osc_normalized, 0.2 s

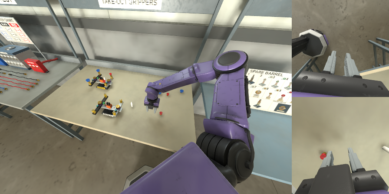R 444 -272 75, 0 0 -100, 70 71 0, 44. L 350 430 221, 0 0 -100, 96 27 0, 26. Base. Head -30 48. Camera 118 -39 669, 58 -33 -75, -50 -87 0

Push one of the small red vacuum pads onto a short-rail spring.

[-0.093, -0.217, -0.062, 0.000, 0.000, 0.000, 0.05, 0.000, 0.000, 0.000, 0.000, 0.000, 0.000, 0.45, 0.000, 0.000, 0.000, 0.000, 0.000]
